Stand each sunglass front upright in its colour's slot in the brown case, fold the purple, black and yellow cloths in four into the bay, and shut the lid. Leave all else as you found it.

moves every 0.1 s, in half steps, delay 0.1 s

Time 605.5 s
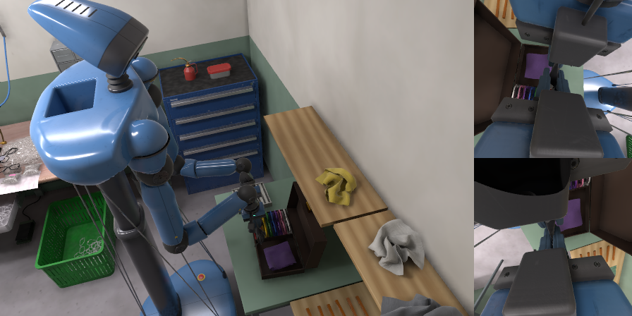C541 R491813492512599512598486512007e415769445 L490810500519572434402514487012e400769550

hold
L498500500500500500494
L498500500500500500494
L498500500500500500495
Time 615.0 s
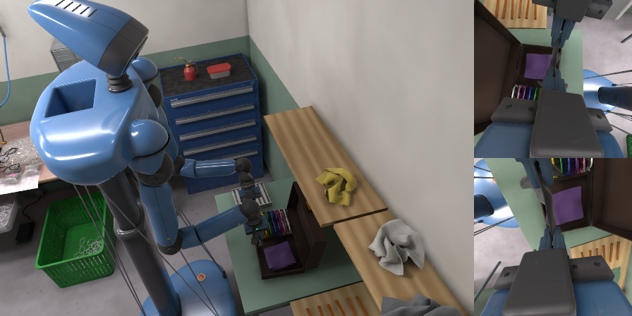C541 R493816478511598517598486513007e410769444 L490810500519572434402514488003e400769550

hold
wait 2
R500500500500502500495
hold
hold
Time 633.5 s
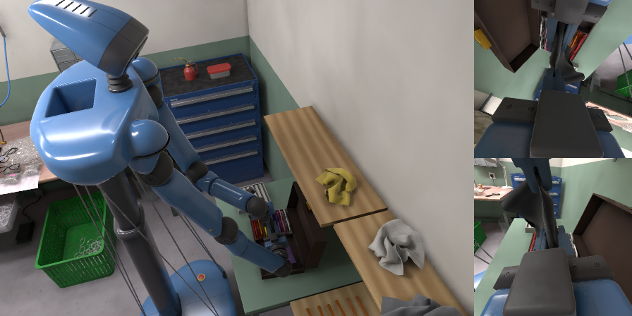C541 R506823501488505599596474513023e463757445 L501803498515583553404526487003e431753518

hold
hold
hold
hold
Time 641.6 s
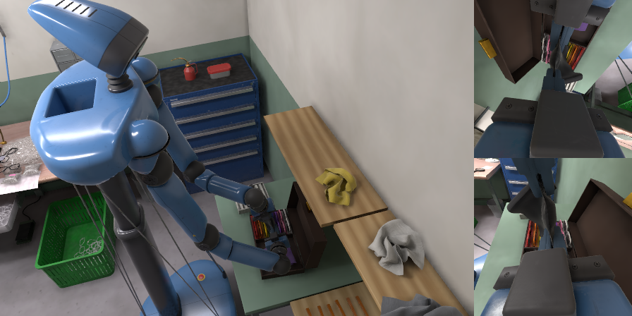C541 R510823495497528596595471511008e442766445 L504805497524591534405529489003e426759526

R510500486480508492500 L510506498482506492500
R512500486480508492500 L510508498482508492500
R514500486480508492500 L510508498482508492500
R514500486480508492500 L512508500482508492500
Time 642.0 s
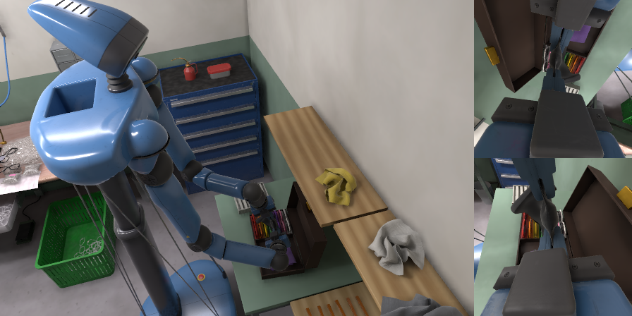C541 R512823492505542590594467510008e435768445 L506806497531593519406533489003e422761531

R514502486480510492500 L514508500482508492500
R516502486480510492500 L514508500482508492500
R516500486480510492500 L514508500480510492500
R516500488480510490500 L514510500480510490500
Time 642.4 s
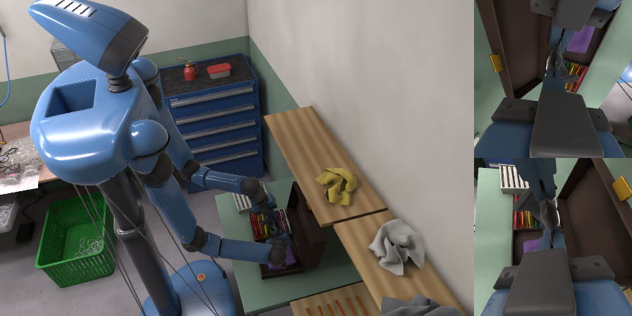C541 R515824489513554583593464509008e432768446 L509808497536593506407536490003e420763534

R516500488480510490500 L514510500482508490500
R516500488478510490500 L516510502482508490500
R518500488478510490500 L516510502482510490500
R516500490480510490500 L516510502482510490500
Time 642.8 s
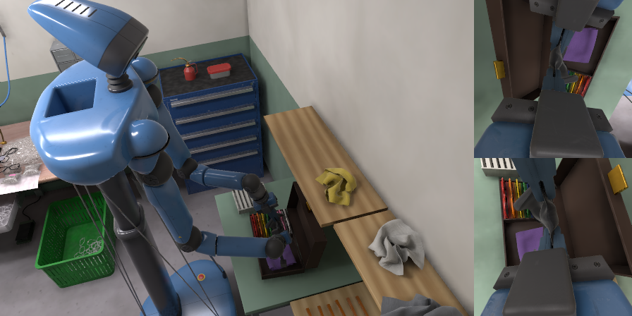C541 R519824486524567570590458509008e426769447 L513811497543590488410542491003e416765540

R516500490482510490500 L518510502482508490500
R518500490482510490500 L518510502484508490500
R518500490482510490500 L516510502484508490500
R516500492482510492500 L518508502484508490500
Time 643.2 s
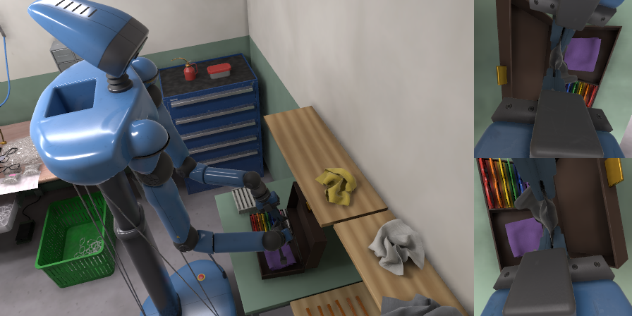C541 R523824483534574558588453508008e424769447 L517813497548584473412547491003e414766543

R516500492482510492500 L518510502484508492500
R516500492482508490500 L516510502486508492500
R516500492484508490500 L516510502486508490500
R516498494484508492500 L516508502486508490500
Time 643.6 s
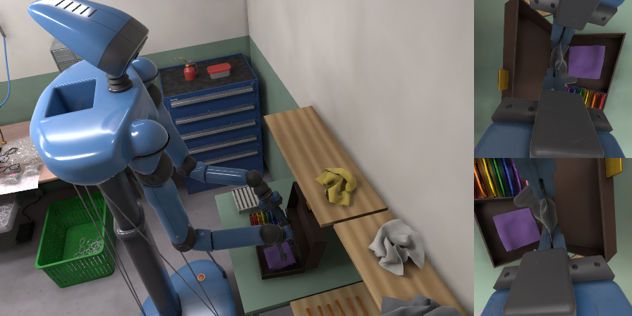C541 R527824481543578545585448509008e422769447 L521815497551577461415552490003e415766544

R516498494486508492500 L514508502488508492500
R514500496486508492500 L514508502490506492500
R512500496488508492500 L514506502490506492500
R512498496490506492500 L512506502490506494500
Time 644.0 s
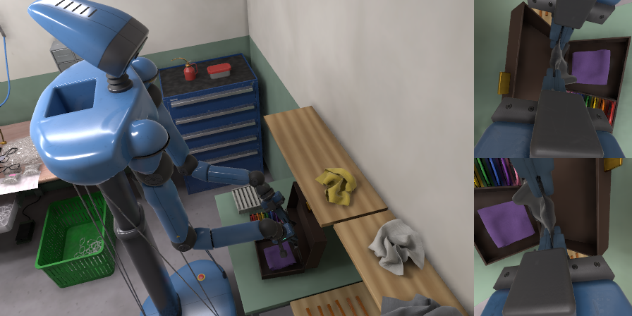C541 R530824480550580533582444510008e422769448 L524818498553569451418556490003e416766545

R512500496490506494500 L512506502492504494500
R510500498490506494500 L510504502492504494500
R506498498 L504502502496502496500
hold
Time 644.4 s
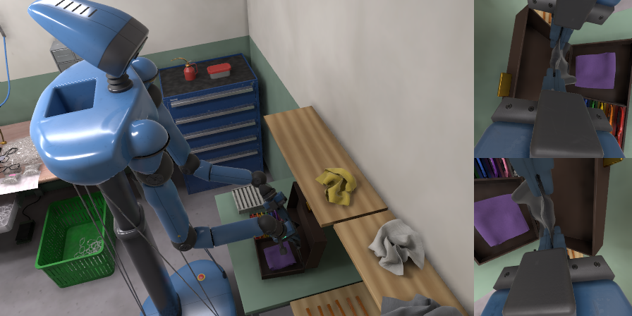C541 R533824480555580525580442511008e423769448 L526819498554564445419558489003e418765546

hold
L500500500
hold
hold
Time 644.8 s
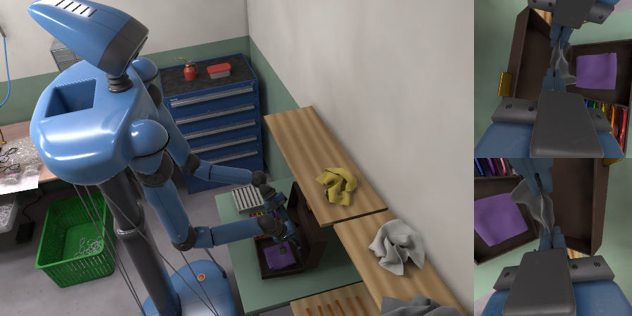C541 R533824479555580525580441511008e423769448 L527819498554564445420559489003e418765546

hold
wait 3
R502504500 L502502500
R506508502502498500500 L506506502502498498500
R510510502 L508508502
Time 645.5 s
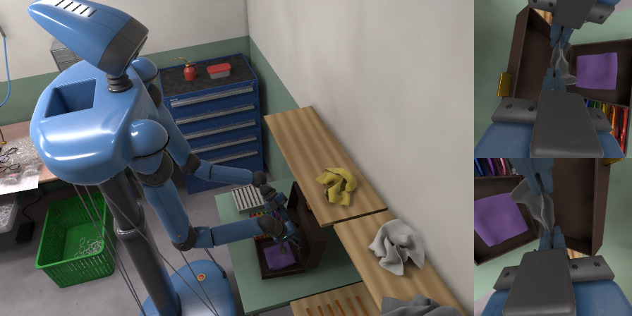C541 R533825480555580526580441511008e424769448 L527820499555564446420559489003e419765546

R512510502502498498500 L510510502502498498500
R510512504504498498500 L510510502504498498500
R510512504504498498500 L508510502
R512512502502498498500 L510512502502498498500
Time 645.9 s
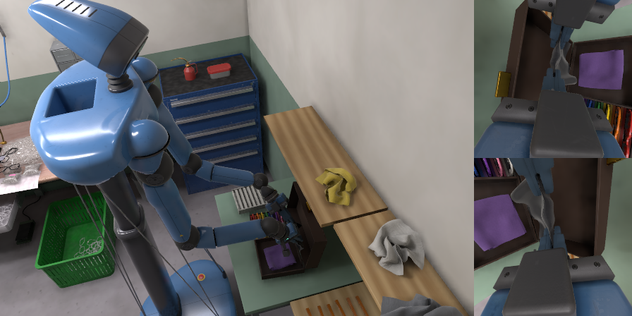C541 R536828480555578528579440511008e426769448 L529822499556564447421560489003e421764545

R512514502504498498500 L510514504502498498500
R512518504504498498500 L510514504504498498500
R512518504504498498500 L512514504504496498500
R512518502504498498500 L510516502504498498500
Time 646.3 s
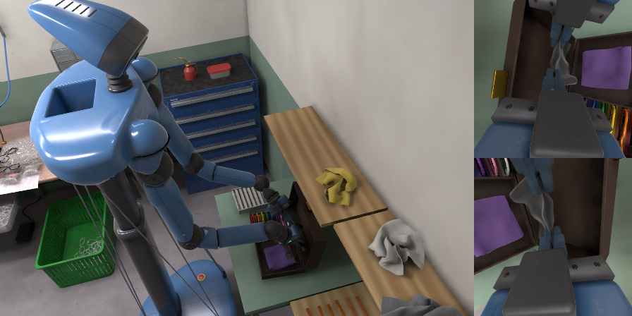C541 R539831481556577531578439511008e428769449 L532825500557565450422561490003e423763545

R512518502504498498500 L508518502504498498500
R510520504502496498500 L508520502
R508522504502496498500 L506520502502498498500
R504524502 L504522502502498496500
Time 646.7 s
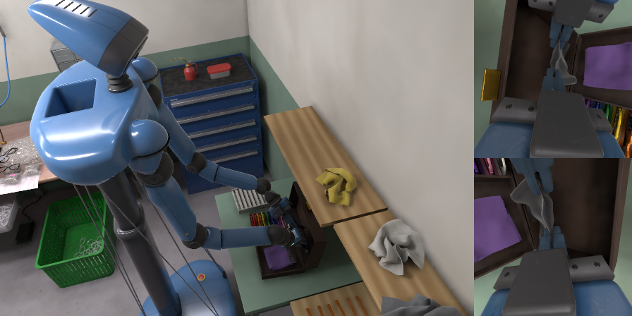C541 R541835482556575534577437511008e432768449 L534829500559565452423562489003e426762544

R500526500502500498500 L500524500
R494524498 L494524498
R488522498 L488524498502500498500
R484520498500500498500 L482522498
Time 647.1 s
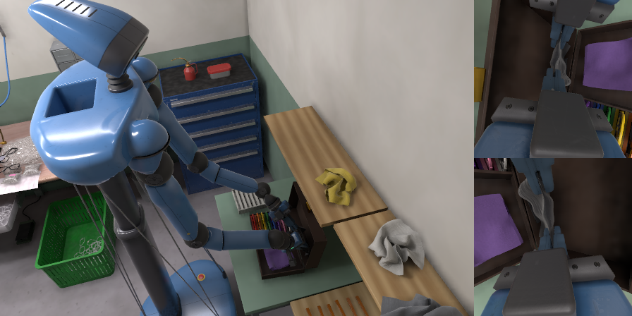C541 R540842482557574535576436510008e434768449 L533835500560564453424564490003e428761543

R480516498 L478518498500500498500
R476514496500500498500 L476514498
R474512496500500498500 L474510496500500498500
R474508496500500498500 L472508496
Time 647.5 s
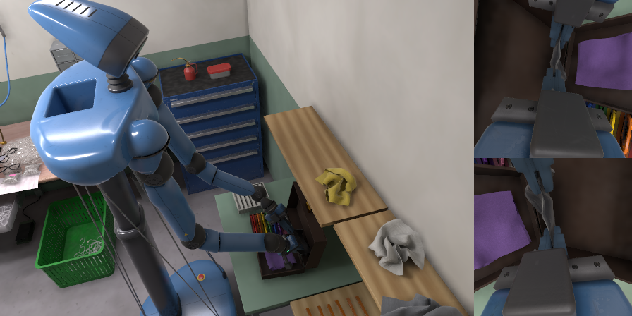C541 R536845481558573535575435510008e430768449 L528839499561564453425565490003e424763543

R472506496500500498500 L472506496500500496500
R472504496502500498500 L472506496
R472506496502500498500 L474506494
R474508496 L474508496500500498500
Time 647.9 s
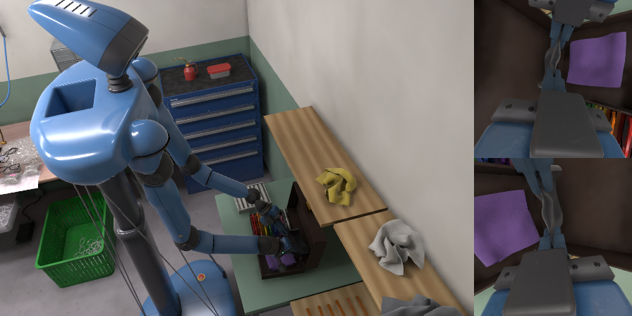C541 R529847480559572536574434510008e424769448 L521841498562563453426566490003e417765544

R474510496500500498500 L474508496
R476510496 L474512496500500498500
R476512496500500498500 L478512496
R480512498 L478514498500500498500
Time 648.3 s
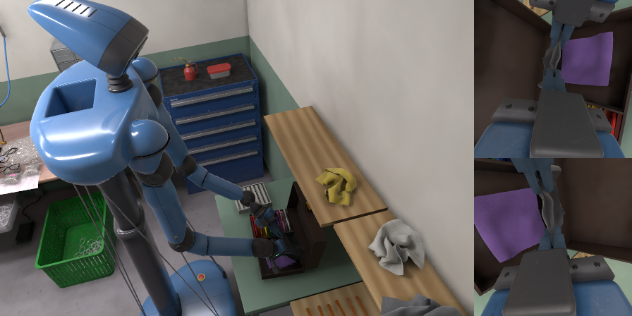C541 R524849479560571536573433510008e419769447 L516843498563562453427567490003e413766545

R480514498500500498500 L478514498
R478514496 L478514498500500498500
R478514496 L480512496
R482512496500500498500 L480512496
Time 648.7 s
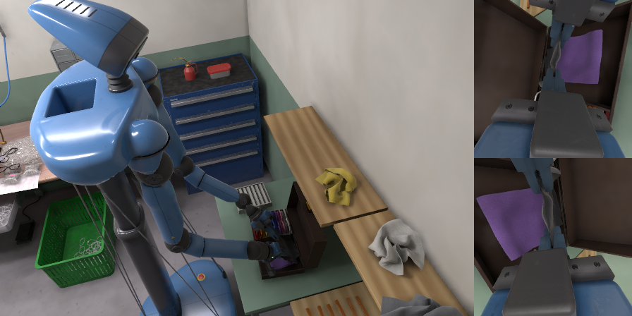C541 R519852479561571536573432510008e416769446 L511846497564561453427568490003e410767545

R482512498 L482512498502500498500
R482510498 L482510498
R482510498 L482510498500500498500
R482510498500500498500 L482510496
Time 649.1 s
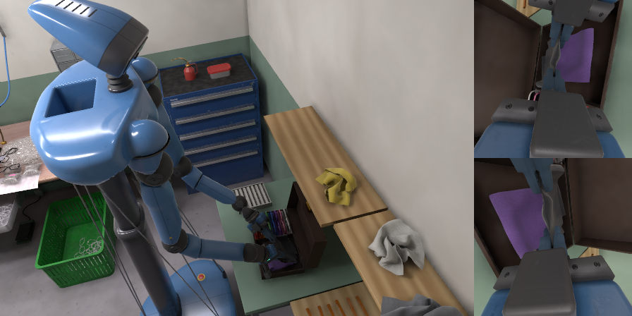C541 R516854478561570536572432510008e414769446 L508848497564561454428569491003e408768546

R484508498 L484508496
R484508498 L486508498
R486508498 L486508498500500498500
R488506498 L486506498
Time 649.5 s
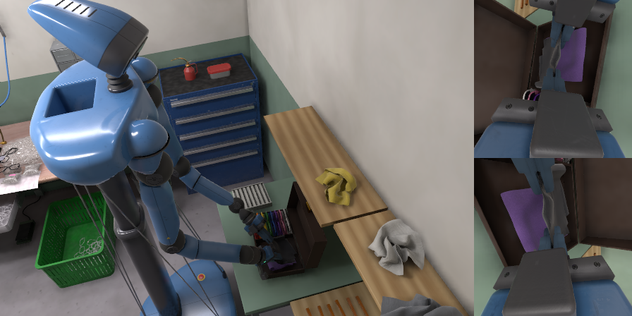C541 R512857478562570536572431510008e412769446 L504851496565561453428569490003e406768546

R490504498500500498500 L488506498
R494502498
L498500500
R500500500
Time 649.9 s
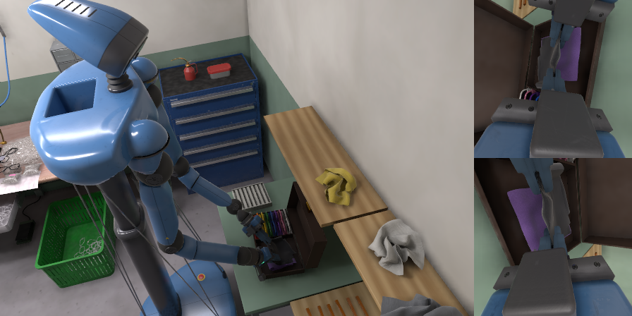C541 R510858477563569536571431510008e411769445 L502852496565560453429569490003e405768546

hold
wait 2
R498498500500502500500 L500498500500502500500
R498498500500504500500 L500498500500504500500
R496500500500506500500 L502498502500506500500
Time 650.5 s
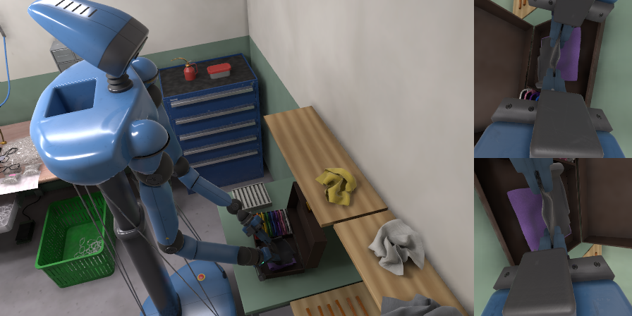C541 R510857478563569535571431509008e410769445 L502852496564560453428569491003e405768546

R496500498500510500500 L502500502500510500500
R494500496500512500500 L504500502500512500500
R494498498500514500500 L504498502500514498500
R494498498500514500500 L504498502500514500500
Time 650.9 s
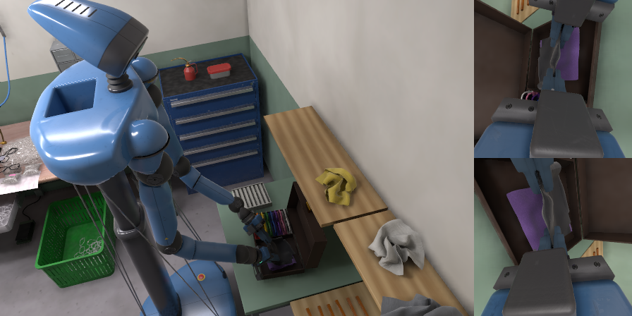C541 R510858477565569531572431505008e409769445 L503851496561560449428569496003e407768546

R496498498500514500500 L502498500500514500500
R496498498500514500500 L502498500500512500500
R496498500500512500500 L502498500500510500500
R496498500502508500500 L502498500500508500500
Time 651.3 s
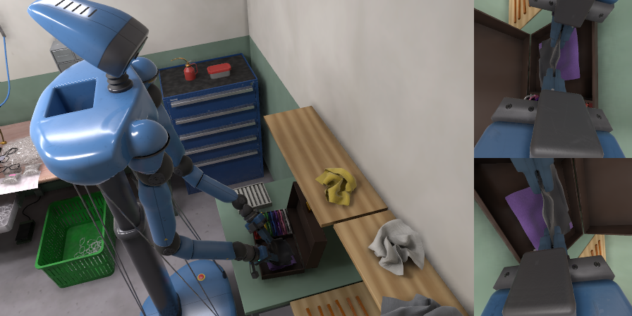C541 R508857477568570524572431497008e407769443 L504851496556560442428569503003e410767546

R498498498502506500500 L502498500502506500500
R498500500
hold
hold
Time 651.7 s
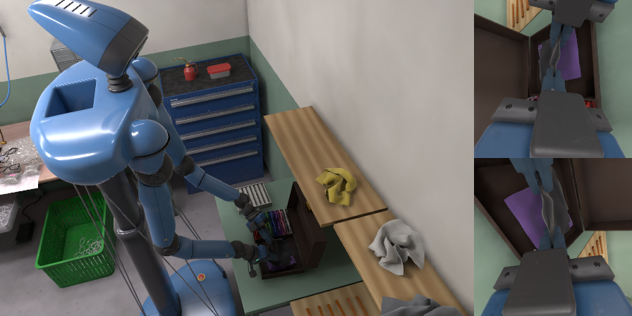C541 R508857477569569521572431493008e407768443 L504851496553561441428569507003e411767546

hold
hold
R500500500500500500505 L500500500500500500514
L500500500500500500506
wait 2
R500498500500500500505
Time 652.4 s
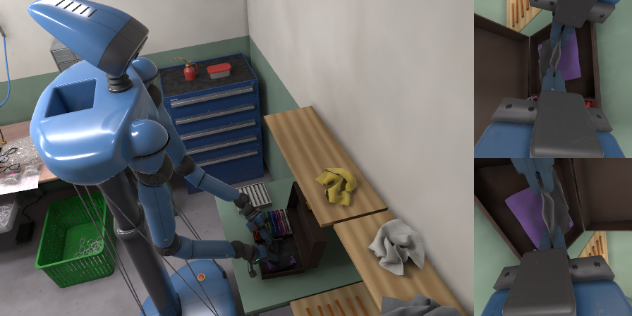C541 R508857477569569521572431493013e407769443 L504851496553561441428569507008e411767546

R500498500500500500497 L500500500500500498497
hold
L500500500500500500505
hold
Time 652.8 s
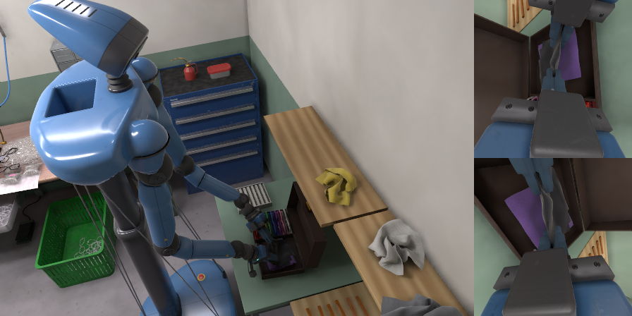C541 R508857477569569521572431493010e407768443 L504851496553560441429570507004e411767546

hold
hold
hold
R500500500500500500510 L498500500500500500508
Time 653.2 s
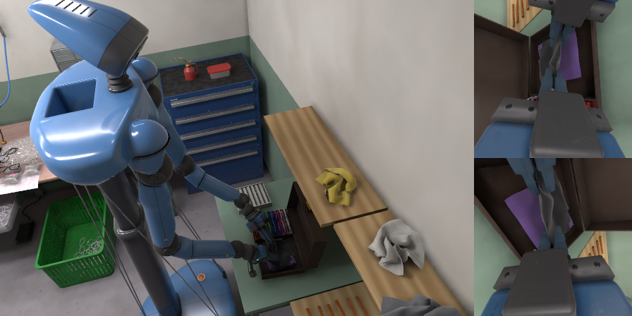C541 R508857477569569521572431493010e407768443 L504851496553560441428570507007e411767546

hold
hold
hold
hold
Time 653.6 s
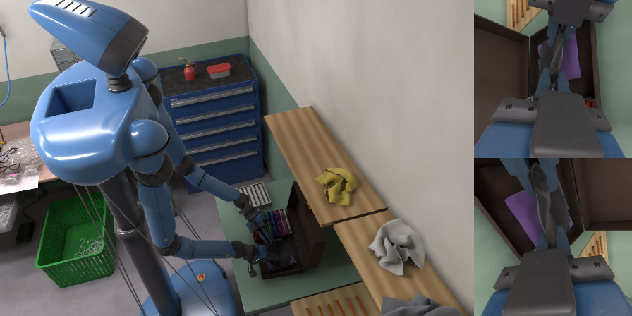C541 R508857477569569521572431493020e407769443 L504851496553560441428570507015e411767546

hold
L500498502
R494494498 L498494504
R486486496 L492490508
R480482494 L490484512
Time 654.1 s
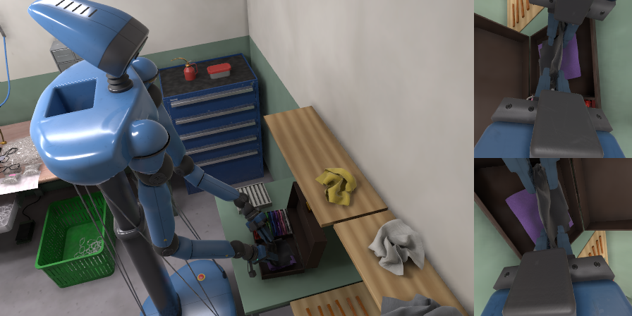C541 R507856476569569521572431493020e405768442 L503850497553560441428570507015e409767547

R478478492 L488480512
R478474492 L486478512500500502500
R476472492 L486476514500500504500
R476470492 L488474514502500506500
